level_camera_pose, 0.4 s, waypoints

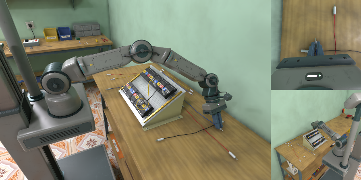R 413 549 531, 26 83 -50, -88 0 -47, 8. Base. Camera 564, 1 55 84, 100 -1 0
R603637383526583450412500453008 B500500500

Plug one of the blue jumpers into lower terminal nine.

R603634383527583451413499451000
